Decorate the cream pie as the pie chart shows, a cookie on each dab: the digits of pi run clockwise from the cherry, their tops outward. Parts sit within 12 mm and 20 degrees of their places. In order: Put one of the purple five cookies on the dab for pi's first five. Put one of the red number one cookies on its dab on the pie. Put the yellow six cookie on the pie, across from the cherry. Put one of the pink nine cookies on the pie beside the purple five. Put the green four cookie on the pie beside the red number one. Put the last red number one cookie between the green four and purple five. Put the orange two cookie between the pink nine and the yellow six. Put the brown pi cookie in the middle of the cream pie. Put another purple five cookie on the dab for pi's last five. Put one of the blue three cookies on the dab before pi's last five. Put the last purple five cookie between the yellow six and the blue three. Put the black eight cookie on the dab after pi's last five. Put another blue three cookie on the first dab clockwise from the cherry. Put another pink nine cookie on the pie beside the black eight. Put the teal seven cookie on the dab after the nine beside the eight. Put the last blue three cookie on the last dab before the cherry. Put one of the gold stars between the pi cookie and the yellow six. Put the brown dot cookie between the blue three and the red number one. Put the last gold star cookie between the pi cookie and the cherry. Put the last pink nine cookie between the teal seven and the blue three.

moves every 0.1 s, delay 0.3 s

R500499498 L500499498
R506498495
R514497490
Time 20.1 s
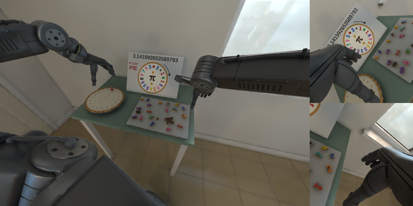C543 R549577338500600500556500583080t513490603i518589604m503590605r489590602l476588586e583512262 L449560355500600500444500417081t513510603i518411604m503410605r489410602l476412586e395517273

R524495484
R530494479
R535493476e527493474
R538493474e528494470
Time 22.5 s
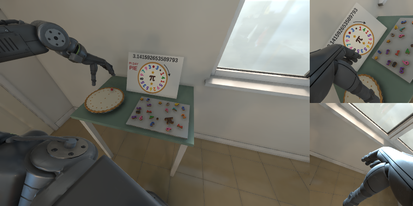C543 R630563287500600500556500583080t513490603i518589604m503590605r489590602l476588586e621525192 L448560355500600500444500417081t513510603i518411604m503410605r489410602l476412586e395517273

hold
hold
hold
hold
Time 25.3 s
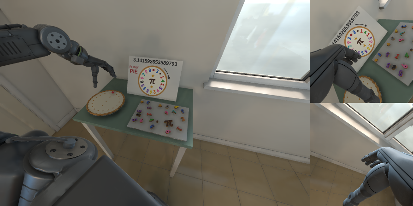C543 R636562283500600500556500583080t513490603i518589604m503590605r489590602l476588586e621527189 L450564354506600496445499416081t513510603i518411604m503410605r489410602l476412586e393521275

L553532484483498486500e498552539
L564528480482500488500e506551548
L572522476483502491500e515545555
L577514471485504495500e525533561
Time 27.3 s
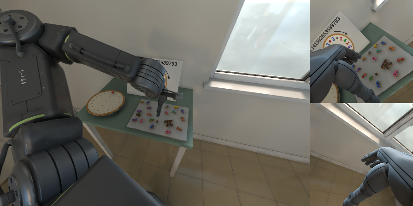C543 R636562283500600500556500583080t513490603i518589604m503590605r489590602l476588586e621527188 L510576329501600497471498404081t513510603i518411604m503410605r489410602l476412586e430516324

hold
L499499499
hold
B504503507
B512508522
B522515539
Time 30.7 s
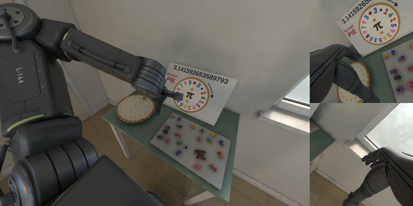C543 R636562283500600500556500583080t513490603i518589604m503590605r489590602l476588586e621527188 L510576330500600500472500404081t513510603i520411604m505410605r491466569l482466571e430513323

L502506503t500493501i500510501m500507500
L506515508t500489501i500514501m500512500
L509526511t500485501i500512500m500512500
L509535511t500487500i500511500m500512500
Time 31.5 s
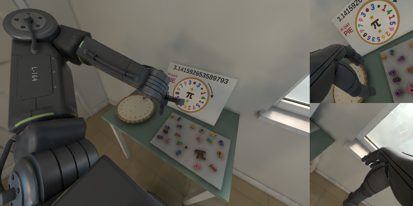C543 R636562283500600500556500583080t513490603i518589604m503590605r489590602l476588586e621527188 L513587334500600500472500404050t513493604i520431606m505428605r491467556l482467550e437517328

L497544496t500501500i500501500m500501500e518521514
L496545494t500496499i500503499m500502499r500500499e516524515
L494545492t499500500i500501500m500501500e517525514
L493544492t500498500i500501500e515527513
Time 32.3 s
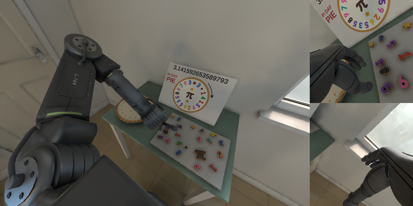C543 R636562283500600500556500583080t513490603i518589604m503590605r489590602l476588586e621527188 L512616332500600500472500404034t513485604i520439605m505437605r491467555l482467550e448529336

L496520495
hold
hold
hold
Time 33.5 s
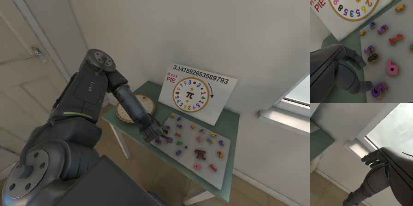C543 R636562283500600500556500583080t513490603i518589604m503590605r489590602l476588586e621527188 L510630329500600500472500404032t513483604i520439605m505438605r492466556l482467550e453541340

L499499496499526500500t500506500i500493500m500494500e458515493
L498500495500535500500t500506500m500494500e443520489
L497500495500538499500e442520484
L497500496500539499500e447517481
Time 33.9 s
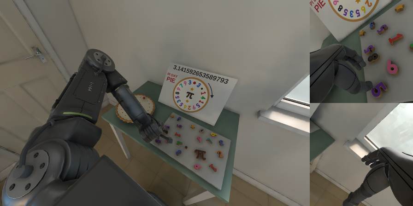C543 R636562283500600500556500583080t513490603i518589604m503590605r489590602l476588586e621527188 L509630329500600500464500407034t513484604i520438605m505437605r492466556l482467550e447543339

L497499496500539499500e453515479
L498499496500539499500e462511481
L498499495500539499500e470510483
L498499495500539499500e480506487
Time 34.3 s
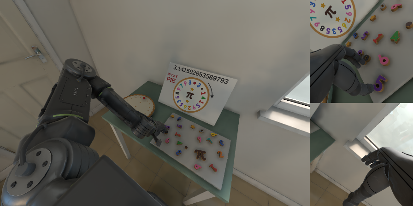C543 R636562283500600500556500583080t513490603i518589604m503590605r489590602l476588586e621527188 L509631327499600500432499427045t512489604i520432605m505432605r492466556l482467550e433548335

L498500495500538499500e488501492
L499499495500538499500e498494498
L499499495500538499500e504493502
L499499495500539500500e508495505
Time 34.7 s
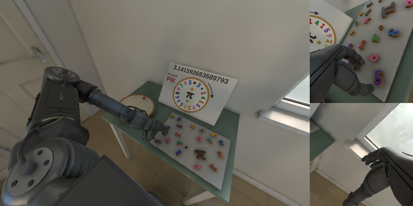C543 R636562283500600500556500583080t513490603i518589604m503590605r489590602l476588586e621527188 L509631326499600500406499466045t513489604i520432605m505432605r492466556l482467550e422551329

L499499495500538500500e507504505
Re500499501 L499499494500539499500e507512504
Re500499502 L500498494499537499500e507517504
L500498495499527499500
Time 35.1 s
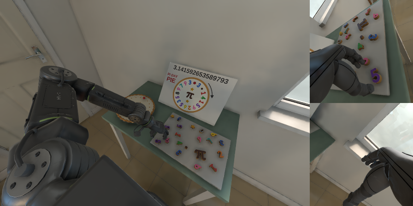C543 R636562283500600500556500583080t513490603i518589604m503590605r489590602l476588586e621527188 L508631324499600500401499511045t513489604i520432605m505432605r492466556l482467550e422549329

hold
hold
hold
hold
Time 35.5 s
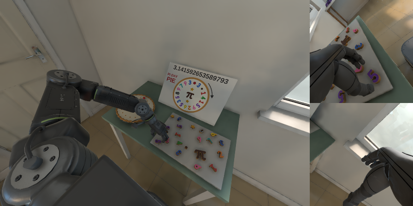C543 R636562283500600500556500583080t513490603i518589604m503590605r489590602l476588586e621527188 L508631323500600500414500550045t513489604i520432605m505432605r492466556l482467550e424554330

L499500499i500501500m500501500
L499502499
L499505498
L499506498
L499507498501499500500t500499500
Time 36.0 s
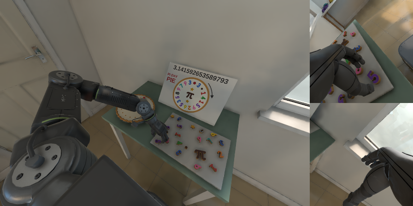C543 R636562283500600500556500583080t513490603i518589604m503590605r489590602l476588586e621527188 L508631323500600500416500554045t513489604i520432605m505432605r492466556l482467550e424554331

L499506498
L499506499
L499507499
L499507499
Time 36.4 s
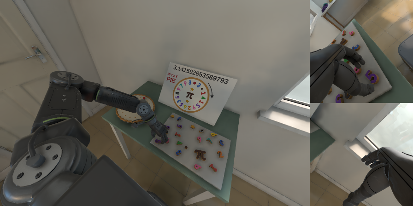C543 R636562283500600500556500583080t513490603i518589604m503590605r489590602l476588586e621527188 L508633322500600500416500554044t513489604i520432605m505433605r492466556l482467550e424555331

L500507499
L500506500
L500506500
L499505499
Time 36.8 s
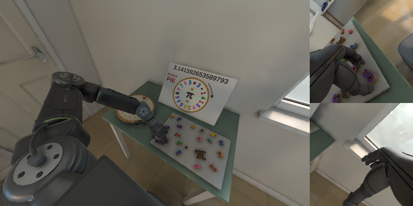C543 R636562283500600500556500583080t513490603i518589604m503590605r489590602l476588586e621527188 L508635322500600500415500553044t513489604i520432605m505433605r492466556l482467550e425556331

L499503499
L499502499
hold
L500502499
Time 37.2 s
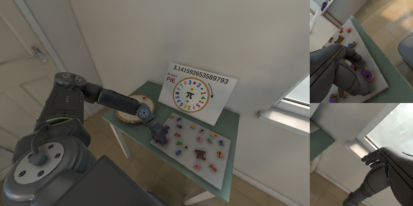C543 R636562283500600500556500583080t513490603i518589604m503590605r489590602l476588586e621527188 L508638322500600500415500553044t513489604i520432605m505433605r492466556l482467550e426557331

hold
L499502499
L499499499
hold
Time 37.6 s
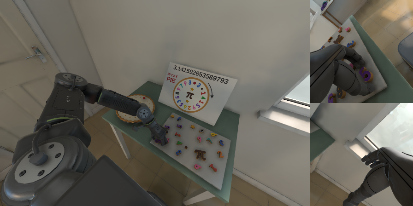C543 R636562283500600500556500583080t513490603i518589604m503590605r489590602l476588586e621527188 L508638322500600500415500553043t513489604i520433605m505433605r492466556l482467550e426557332

Lm500499500
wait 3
L500499500t500496500i500504500m500504500
Lt500495500i500505500m500509500
L499499501500500499500t500495500m500507500
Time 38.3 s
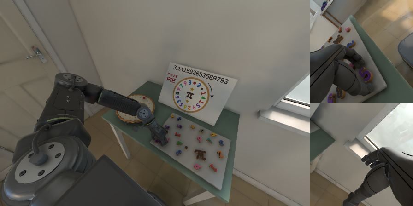C543 R636562283500600500556500583080t513490603i518589604m503590605r489590602l476588586e621527188 L508638322500600500415500553044t513489604i520433605m505432605r492466556l482467550e426557331

Lt500496500i500505500m500505500
Lt500496500i500505500m500503500
Lt500496500
Lt500501500i501500500m501500500
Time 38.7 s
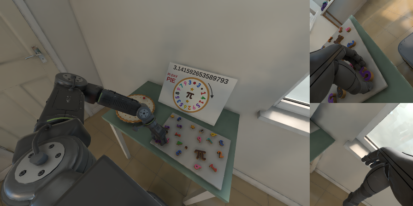C543 R636562283500600500556500583080t513490603i518589604m503590605r489590602l476588586e621527188 L508638322500600500415500553032t513484604i520438605m505439605r492466556l482467550e426557331

L500499499t500496499i500502499m500501499r500500499l500500499
L501493500500502500500r500500497l500500498
L502487500500507500500t500495499i499503499m500502499
L503485501500517500500m500502500l501500498
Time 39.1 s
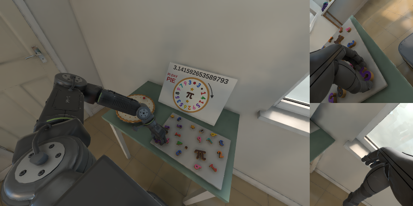C543 R636562283500600500556500583080t513490603i518589604m503590605r489590602l476588586e621527188 L508638322501600500415500553030t513483604i520440605m506441605r492466556l482467550e426557331

L504486502500528500500t500497500i500502500r500500498l501500498
L506489503500535500500
L507491504499538500500r500499498l500499499
L509495505499539500500e538500515
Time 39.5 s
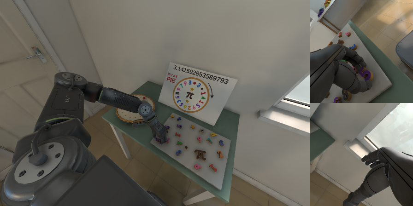C543 R636562283500600500556500583080t513490603i518589604m503590605r489590602l476588586e621527188 L509634323500600500425500567028t513482604i520441605m505441605r492466553l482467548e428556333

L510497505500539500500t500495499i500503500m500503499l500499499e544499515
L510500505500539500500
L509501505500537500500t500494499r500500499
L506501504500526500500
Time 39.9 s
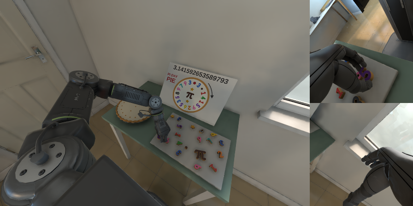C543 R636562283500600500556500583080t513490603i518589604m503590605r489590602l476588586e621527188 L511632325501600499458501591028t513482604i520441605m505442605r492465551l482466546e436557336

hold
L500500500t500496500m500503500
hold
hold
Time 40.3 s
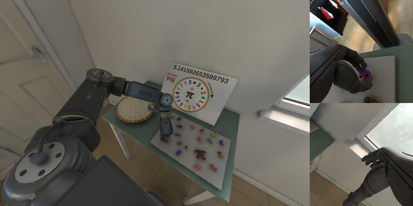C543 R636561283500600500556500583080t513490603i518589604m503590605r489590602l476588586e621527188 L514632326500600499496501600027t513481604i521441605m505442605r492465550l482466546e450557340

Lt500495499m500502499
L499503499501501500500
L499508499501503501500
L498512499501503501500
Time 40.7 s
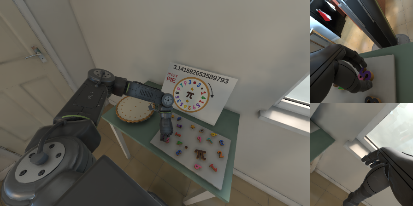C543 R636561283500600500556500583080t513490603i518589604m503590605r489590602l476588586e621527188 L514632326500600499497501600027t512482605i520442605m505442605r492466550l482466546e450557340

L498513499501503500500
L498511499
L499508499
L499505499
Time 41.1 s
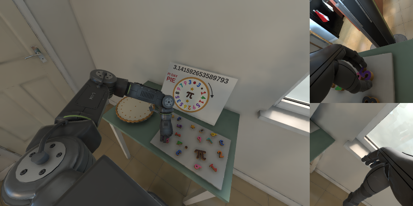C543 R636561283500600500556500583080t513490603i518589604m503590605r489590602l476588586e621527188 L514635326500600500500500600027t512482605i520442605m505442605r492466550l482466546e452559340

hold
hold
hold
Lt500497500i499501500
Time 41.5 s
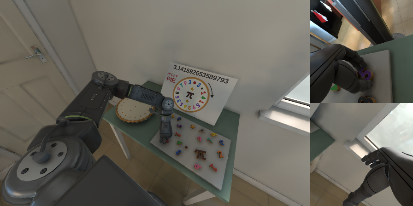C543 R636561283500600500556500583080t513490603i518589604m503590605r489590602l476588586e621527188 L514637326500600501501499600027t512482605i520442605m505442605r492466550l482466546e452560340

L499499500t500499500i500501500m500501500
L499498500t500501500i500499500m500499500
Lt500501500i500499500m500498500
L500497499t500502500i500498500m500498500
L500497499t500502500i500497500m500497500
L499494499t500505500i500494500m500494500r500500501l500500501
L499491499t500504500r500500502l500501502
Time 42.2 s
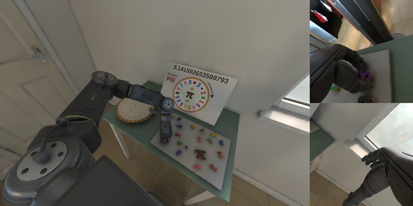C543 R636561283500600500556500583080t513490603i518589604m503590605r489590602l476588586e621527188 L514637326500600501501499600030t512483605i520441606m505441605r492466550l482466546e452560340

L499486499t500502500r500500503
L499483500500498500500l501501502e497491500
L499487500500487500500r500500502l501501502e490490499
L499493500500475500500r500500502l500500501
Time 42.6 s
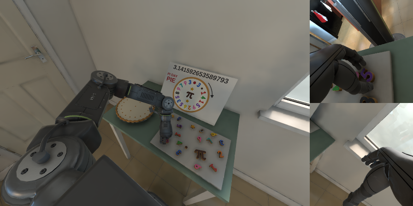C543 R636561283500600500556500583080t513490603i518589604m503590605r489590602l476588586e621527188 L514635326500600501501499600038t512487605i520435606m505436605r492466551l482466546e452559340

L498498500500466500500l500500502
L498499501500462500500
L497499501499461500500
L498499501499461500500r500501501
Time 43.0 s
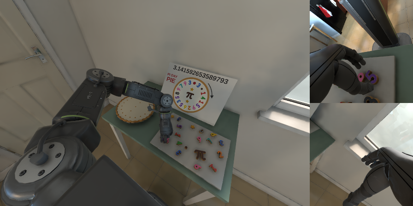C543 R636562283500600500556500583080t513490603i518589604m503590605r489590602l476588586e621527188 L514632326500600501483499599040t512487605i520434606m505434605r492466554l482467549e446557339

L498500501500461499500e474494491
L498500500500461499500
L499499500500461499500
L499499500500462500500
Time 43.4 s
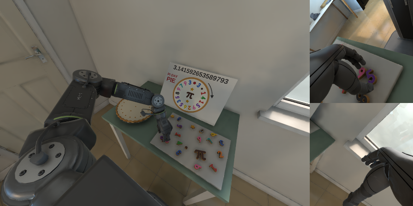C543 R636562283500600500556500583080t513490603i518589604m503590605r489590602l476588586e621527188 L514631327499600500445499584040t512487605i520434606m505434605r492466555l482467550e438557337

L499500500500462500500
L499501500500461500500e482503490
L499501499500461499500
L499500499500461499500
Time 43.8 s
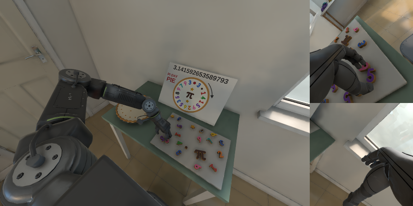C543 R636562283500600500556500583080t513490603i518589604m503590605r489590602l476588586e621527188 L513632327499600500411499545040t512487605i520434606m505434605r492467556l482467550e428554333

L499500500500461499500
L500500501500463499500
L501500501501473499500
hold
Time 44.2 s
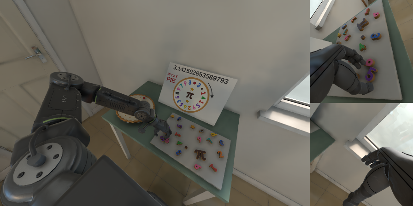C543 R636562283500600500556500583080t513490603i518589604m503590605r489590602l476588586e621527188 L513632327499600500400499506040t512487605i520434606m505434605r492467556l482467550e424556330

L500499500
hold
hold
hold
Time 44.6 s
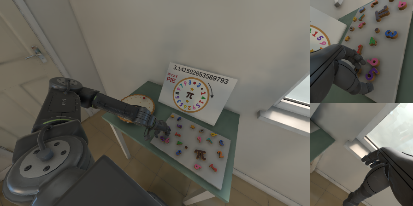C543 R636562283500600500556500583080t513490603i518589604m503590605r489590602l476588586e621527188 L513632327499600500404499472040t512487605i520434606m505434605r492467556l482467550e422560329

L499502499t500494500i500506500m500505500
L499503499500499499500
L500505499i500506500m500505500
L500505499500498499500t500499500i499502500m500501500
L500505499t501494498i499504499m500503499r500500499l500500499
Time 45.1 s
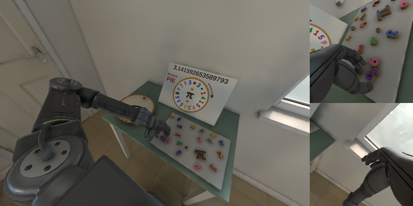C543 R636562283500600500556500583080t513490603i518589604m503590605r489590602l476588586e621527188 L513633327499600500404499471035t512485605i520437606m505437605r492467556l482467550e422560329

L500505499t500498500i500501500m500502500r500499500l500500499
L500507499500499500500t500497500i500503500
L500508499t500494499i500504500m500503500r500499498l500500499
L500508499t500501500i500499500m500500501r499500500l500500501
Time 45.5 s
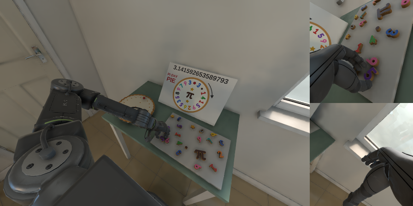C543 R636562283500600500556500583080t513490603i518589604m503590605r489590602l476588586e621527188 L513635327500600500405500470025t513479604i520442605m505440605r492467555l482467550e422561329

L499506499i500498500r500501500
Lm500499500
L499501499
hold
